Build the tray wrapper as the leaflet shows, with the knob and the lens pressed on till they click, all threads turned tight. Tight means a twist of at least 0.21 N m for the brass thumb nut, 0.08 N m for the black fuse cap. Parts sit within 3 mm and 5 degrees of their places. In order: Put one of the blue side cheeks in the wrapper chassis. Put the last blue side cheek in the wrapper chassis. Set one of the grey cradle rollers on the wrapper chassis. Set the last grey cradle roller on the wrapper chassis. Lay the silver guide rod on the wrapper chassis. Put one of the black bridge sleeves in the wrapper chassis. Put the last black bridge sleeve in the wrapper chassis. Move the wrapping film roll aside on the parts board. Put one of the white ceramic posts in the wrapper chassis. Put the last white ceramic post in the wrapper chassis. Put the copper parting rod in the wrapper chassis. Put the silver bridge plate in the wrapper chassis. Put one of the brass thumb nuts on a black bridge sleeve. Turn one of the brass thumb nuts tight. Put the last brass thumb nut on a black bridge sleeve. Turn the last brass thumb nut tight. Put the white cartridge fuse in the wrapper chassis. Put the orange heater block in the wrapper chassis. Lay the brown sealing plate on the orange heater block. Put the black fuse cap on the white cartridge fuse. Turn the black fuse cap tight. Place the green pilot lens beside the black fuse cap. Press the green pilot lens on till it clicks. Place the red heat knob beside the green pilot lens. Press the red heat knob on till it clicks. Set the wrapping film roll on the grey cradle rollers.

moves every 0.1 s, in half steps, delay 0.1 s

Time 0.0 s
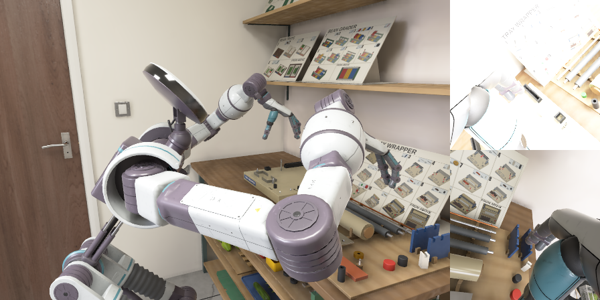C514 R602582478500600500600500503119t521486652i530630654m506630655e531571379 L560570603500600500400500497119t522514652i530370654m506370654e474574681

hold
R500496500 L500496500
R500488500e506510508 L498488500e508500496
R498476500e509512513 L498478500e510496495
R500466500e507500514 L500468500e510486495
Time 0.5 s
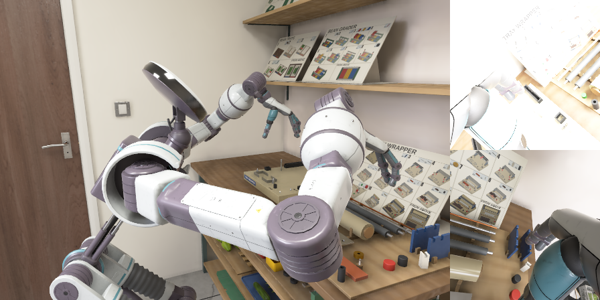C514 R602579478500600500600500503119t521486652i530630654m506630655e532572380 L560568603500600499400500497119t522514652i530370654m506370654e475574681

R498460500e505490514 L500458500e512478493
R500448500500500498500e505480516 L500448500e512472493
R500444500e507478516 L498444500e519470491
R500452500e505476514 L500452500500500498500e514474493
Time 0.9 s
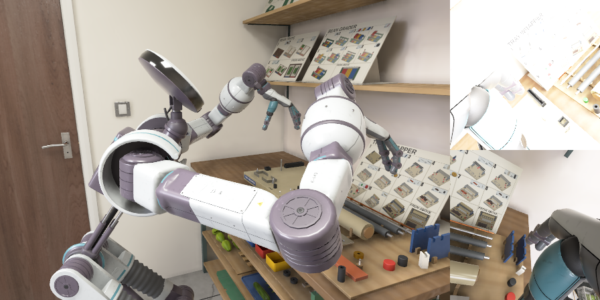C514 R601569477500600500600500503119t521486652i530630654m506630655e533570383 L560558603500600499400500497119t522514652i530370654m506370654e477569679

R500464500e503478510 L500464500e506476494
R500466500e501478510 L500466500e506474494
R500462500e501474510 L500460500e508470494
R500464500e500472508 L500464500e504470496
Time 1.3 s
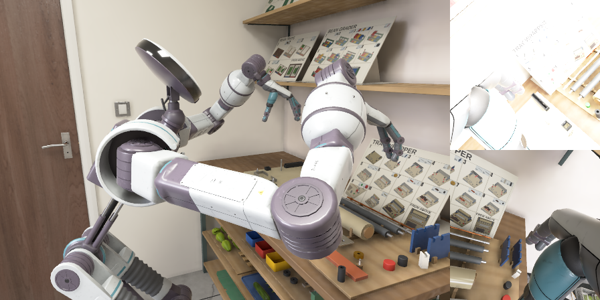C514 R601561477500600500600500503119t521486652i530630654m506630655e534565386 L560550603501600499400501497119t522514652i530370654m506370654e480563678

R500462500e502472508 L500462500e506470494
R500464500e502474508 L500464500e506472494
R500466500e500476508 L500468500e504474496
R500462500e500474508 L500464500e504470496
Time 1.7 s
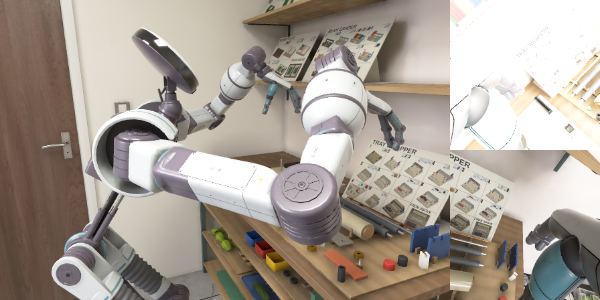C514 R601552477500600500600500503119t521486652i530630654m506630655e534559387 L560541603501600499400501497119t522514652i530370654m506370654e481557677

R500464500e500472508 L500464500e502468496
R498466500e498474508 L498464500e502470496
R498462500e496470508 L498462500e500466496
R500456500e496464508 L500458500e500460496
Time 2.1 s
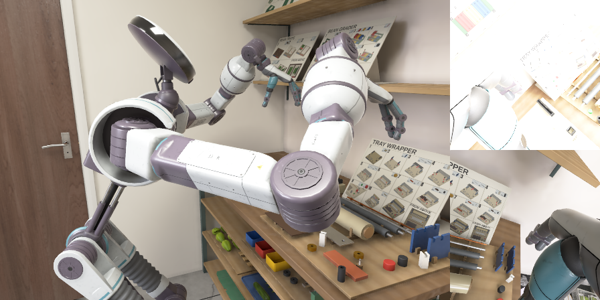C514 R601544477500600500600500503119t521486652i530630654m506630655e534553389 L560533603501600499400501497119t522514652i530370654m506370654e482551676

R500456500e497464510 L500456500e502460494
R500460500e496468508 L500458500e500462496
R500464500e494470508 L500462500e498466496
R500460500e493470512 L500462500e498466494
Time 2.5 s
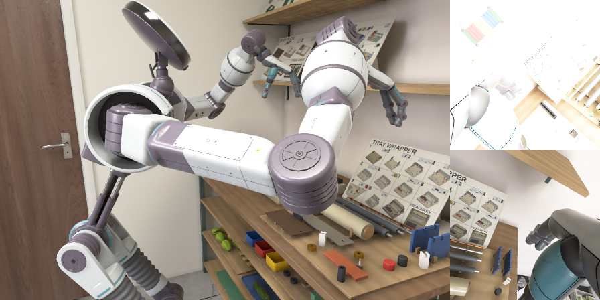C514 R601535477500600500600500503119t521486652i530630654m506630655e533546391 L560524603501600499400501497119t522514652i530370654m506370654e481542675

R502462500e491470512 L500462500e494462494
R502474500e487474509 L502472500e488462497
R502488500e489488509 L502486498e492476496
R502500500500500502500e497506512 L502496498500500502500e502496494
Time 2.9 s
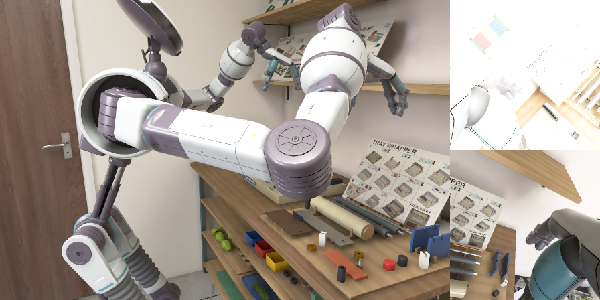C514 R601528477500600500600500503119t521486652i530630654m506630655e531539393 L560517603501600499400501497119t522514652i530370654m506370654e480534674

Re503512510 L504504500e506506496
hold
R502494500
R498494500
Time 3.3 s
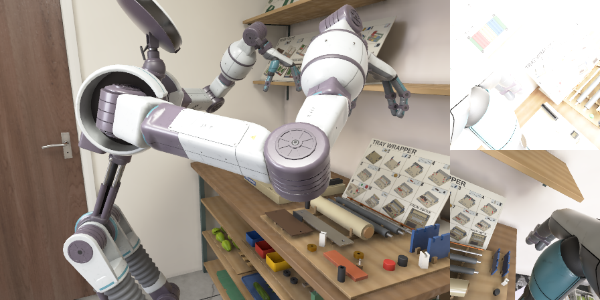C514 R602529477499600500600501503119t521486652i530630654m506630655e531541395 L561518603499600499400499497119t522514652i530370654m506370654e480534673

hold
R498496500t500503501i500497501m500496500 L498496500t500497501i500503501m500504500
R500494500t500507501i500493501m500493500e498484494 L500494500t500493501i500507501m500507500e496488502
R502494500t500510501i500490501m500490500e496480492 L502494500t500490501i500510501m500510500e494486504
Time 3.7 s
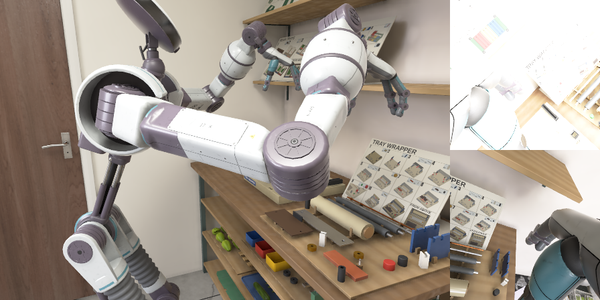C514 R601528478499600500600501503119t521488652i530628654m506628654e531541395 L560517603500600499400500497119t522512652i530372654m506372654e480534673

Rt500511500i500490500m500489500 Lt500489500i500510500m500511500
Rt500510500i500490500m500489500 Lt500495501i500501500m500502500
Rt500510500i500490500m500489500 Lt500483501i500510501m500506500
Rt500511500i500489500m500489500 Lt500498500i500502500m500502500
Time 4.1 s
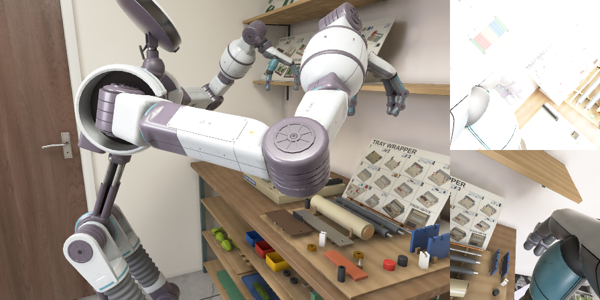C514 R602528477499600500600501503093t522501653i530614655m506615654e530538394 L560517603500600499400500497100t522501654i530381655m506381654e480532674

R500498500t500512500i500490500m500489500 Lm500504500
Rt500512500i500490500m500489500 Lt500498500i500501500m500503500
R498496500t500511500i500489500m500489500 Lt500502499i500500499m500501500
Rt500510500i500489500m500489500
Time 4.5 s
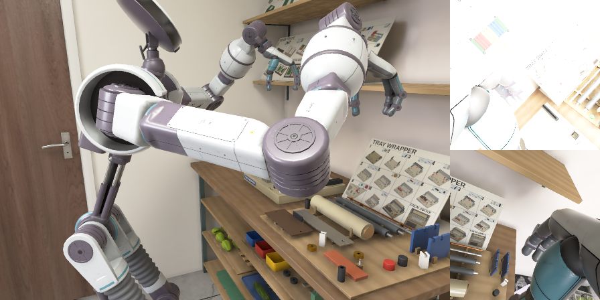C514 R602528477499600500600501503065t521515653i530601655m506601655e530538394 L561516603500600499400500497089t522495654i530386655m506386654e480532674

Rt500509500i500489500m500489500
Rt500509500i500489500m500489500 Lt500502500i500499500
Rt500509500i500489500m500489500
Rt500509500i500494500m500495500
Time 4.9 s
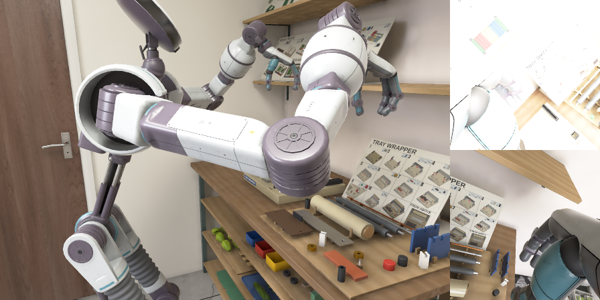C514 R602528477499600500600501503040t521526653i530587655m506587655e531538394 L560516603500600499400500497093t521498653i530385654m506385654e480532674

Rt500508500i500495500m500495500
Rt501507498i500492498m500496499
Rt500499500i500498500m500498500 L498502498
Rt500501500 L500506498500502502500
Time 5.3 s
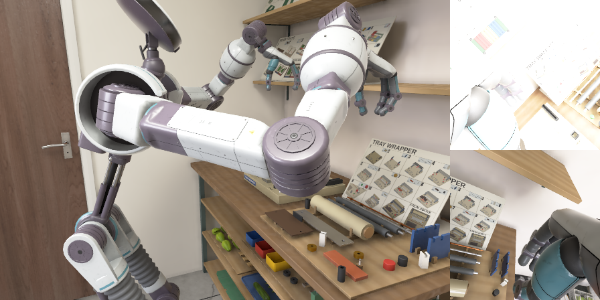C514 R602528477499600500600501503022t522536652i530578654m506580654e531538394 L560516603500600499400500497093t521499653i530385654m506385654e480532674

Rt500509498i500495499m500497499 L500508498502504502500
Rt500500501i500501500m499500500 L500512496502506502500
Rt500502500i500499500m500499500 L498516494500506502500e504514496
Rt499496502i500504501m500502501 L498518494500506504500e508520494
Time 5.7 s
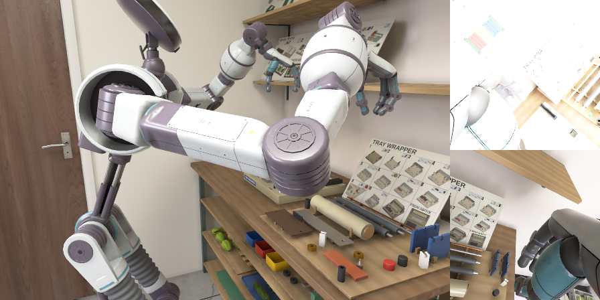C514 R602527477499600500600501503019t522538653i530577654m505579654e531538394 L560519602498600500400498500093t521499653i530385654m506385654e480533674

Rt500498500 L500520492502508504500e508518494
Rm500501500 L500522492502510504500e504518496
L498526492500510506500e502520496
L496530492500510506500e502522494
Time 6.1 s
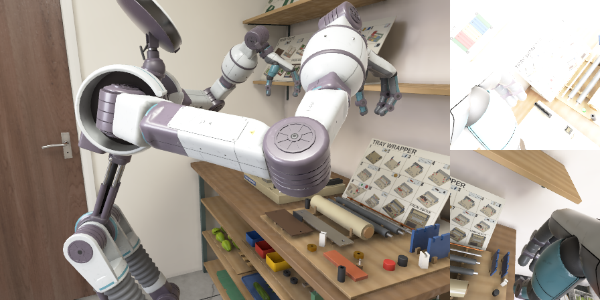C514 R602528477499600500600501503024t521536653i530580655m506580655e531538394 L560523600495600501400495506093t521499653i530385654m506385654e481537673

L497532490502512506500e504524494
L497536488502514506500e504528492
L497538488500514508500e504530492
L495538488500514508500e502532492
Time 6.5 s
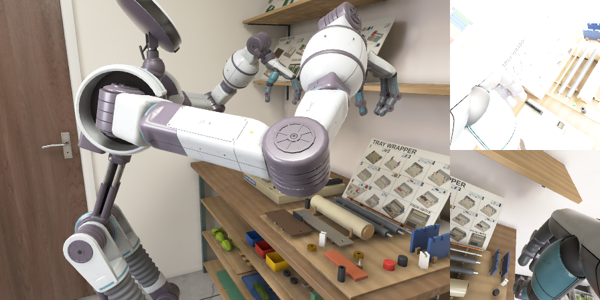C514 R602527477499600500600501503024t521536653i530580655m506580654e531538394 L559531598491600502402490516093t521499653i530385654m506385654e481543671

L493542490500516508500e500536492
L491542489500518506500e498536492
L491546487500518508500e498540492
L491548487500518508500e499542490
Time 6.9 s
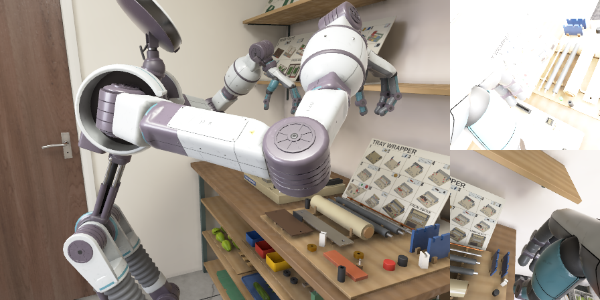C514 R602528477499600500600501503024t521536653i530580655m506580654e531538394 L557540595486599503405485528093t521499653i530385654m506385654e481550670

L489548487498518508500e495542490
L485554487498518508500e491546487
L485554489498518508500e489548487
L482554491496520508500e487548487
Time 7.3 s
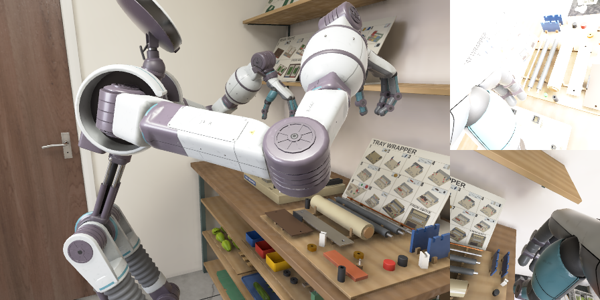C514 R602527477499600500600501503024t521536653i530580655m506580654e531538394 L554551593481598504411481541093t521499653i530385654m506385654e480560667

L481556489496520508500e485550487
L478556491496520508500e483550485
L476556491494520508500e479550485
L474558491494520508500e475552485
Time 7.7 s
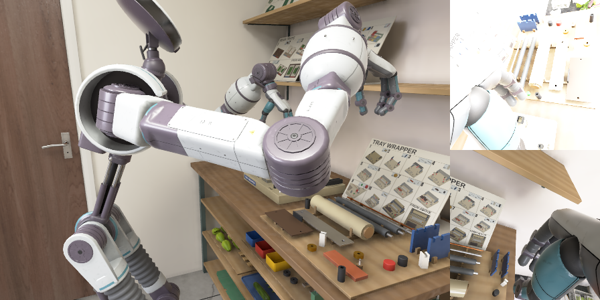C514 R602527477499600500600501503024t521536653i530580655m506580654e531538394 L550561591477597504418478553093t521499653i530385654m506385654e476570665

L472558493494520508500e473552485
L470556494494520508500e469550484
L468558494492518508500e465552484
L468558496492518506500e461550484
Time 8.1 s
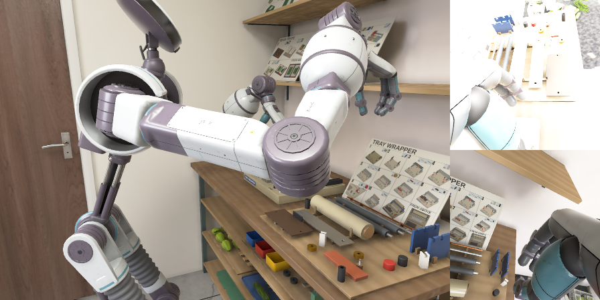C514 R602527477499600500600501503024t521536653i530580655m506580654e531538394 L543576589472596503430477568093t521499653i530385654m506385654e470582661

L464560496492518506500e457550482
L462556498490518505500e453546481
L460556498490516505500e451546481
L460556500490516503500e449544481
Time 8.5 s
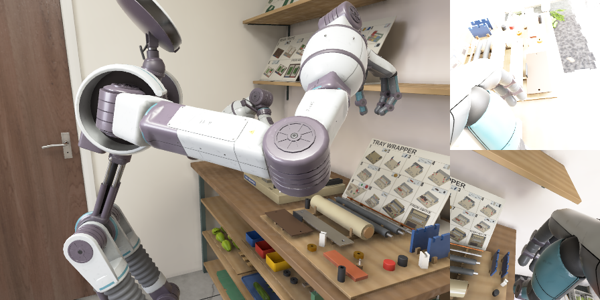C514 R602527477499600500600501503024t521536653i530580655m506580654e531538394 L535588588469595499441481578093t521499653i530385654m506385654e460593658

L458554500490516503500e445540483
L454554500490514503500e443536481
L452554501490514503500e439534481
R500500500 L452550503490514503500e437532481
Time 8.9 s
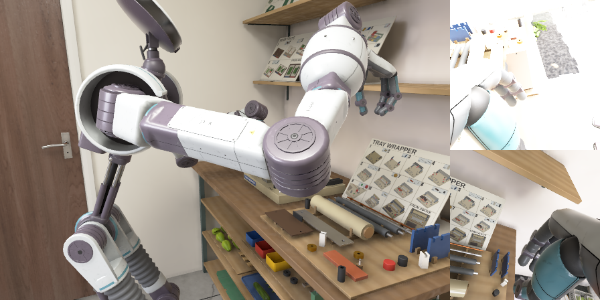C514 R602527477499600500600501503024t521536653i530580655m506580654e531538394 L525600588466594495450487586093t521499653i530385654m506385654e447602654

L452548505490512503500e437526483
L450548503490510503500e433524482
L448546505490510501500e431522482
L448544507490510501500e431518482
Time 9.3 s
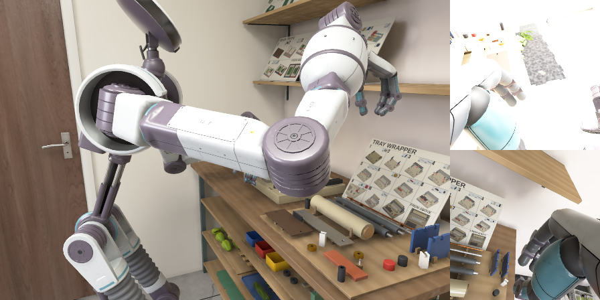C514 R602527477499600500600501503024t521536653i530580655m506580654e531538394 L514611588464593490458493590093t521499653i530385654m506385654e433609649

L446542507490508501500e431514482
L446538507490508501500e431510482
L446538507490508501500e433506482
L446534507492506502500e433502482
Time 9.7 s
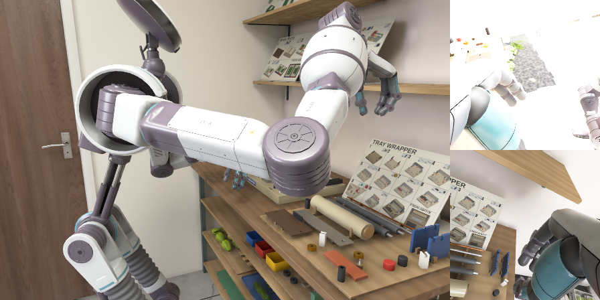C514 R602527477499600500600501503024t521536653i530580655m506580654e531538394 L502620590464592485464501593093t521499653i530385654m506385654e417612645

L445532509492506502500
L445530509492504500500
L445528509494504500500
L447526509494504500500
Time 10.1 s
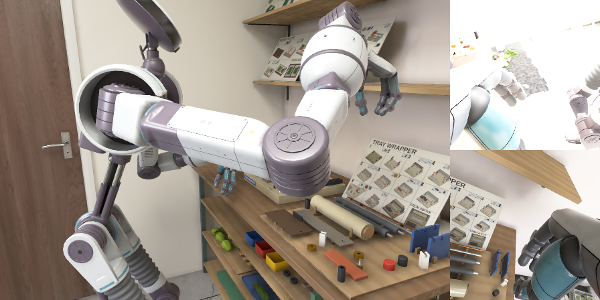C514 R602527477499600500600501503024t521536653i530580655m506580654e531538394 L490627592463591480467507594093t521499653i530385654m506385654e401612641

L447524509494504500500
L449520509494504500500
L451518509494502500500
L451518509496502502500
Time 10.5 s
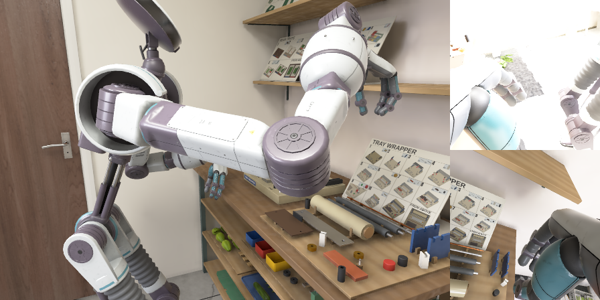C514 R602527477499600500600501503024t521536653i530580655m506580654e531538394 L479631593464590476470512594093t521499653i530385654m506385654e388610637

L453516510496502502500
L455512510496502500500e452480491
L458510508e454478494
L462510508498502500500e458480492
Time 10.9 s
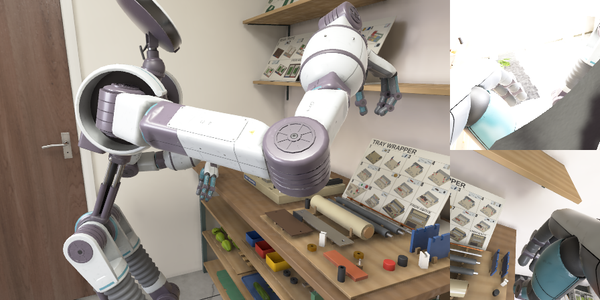C514 R602528477499600500600501503024t521536653i530580655m506580654e531538394 L469634595464589474470516594093t521499653i530385654m506385654e376607633

L464508506496502500500e462482490
L466508506e464482492
L468506506e468482492
L472504506498500500500e472484493
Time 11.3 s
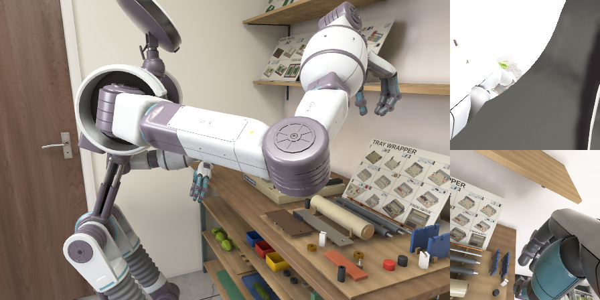C514 R602528477499600500600501503024t521536653i530580655m506580654e531538394 L461636597464589472471518594093t521499653i530385654m506385654e368603631

L476504507
L478504505
L480502503
L484502503498502500500
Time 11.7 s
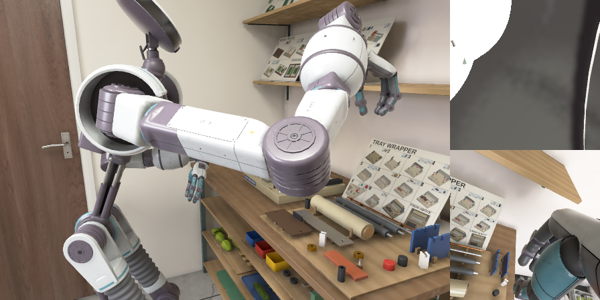C514 R602527477499600500600501503024t521536653i530580655m506580654e531538394 L456637598464589471471519594093t521499653i530385654m506385654e362600629

L488500503
L492500504
L494502502
hold
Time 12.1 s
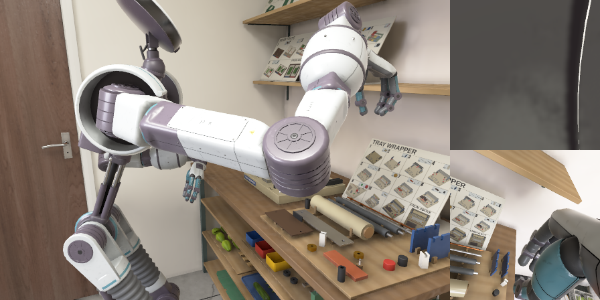C514 R602527477499600500600501503024t521536653i530580655m506580654e531538394 L453637599464589471472520594093t521499653i530385654m506385654e360598628

hold
hold
B500501502
B500503507
B500505515
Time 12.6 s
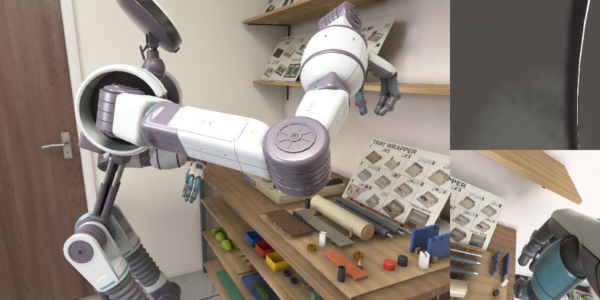C514 R602527478499600500600501504024t521536653i530580655m506580654e531538394 L453637599464589471472519594093t521499653i530385654m506385654e359598628

B499508524
B499512532
B499515540
B499517547
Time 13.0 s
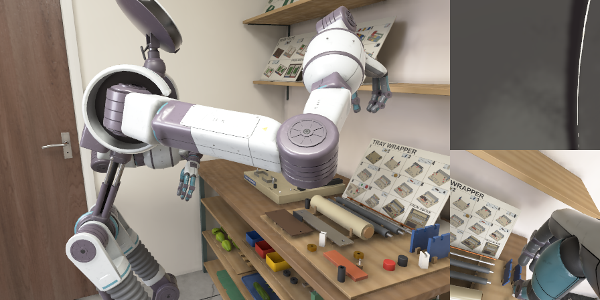C514 R603527497499600500599501511024t521536653i530580655m506580654e538538405 L445637605467589468464519591093t521499653i530385654m506385654e351598628

B498519553
B498522559
B497524565
B497525570
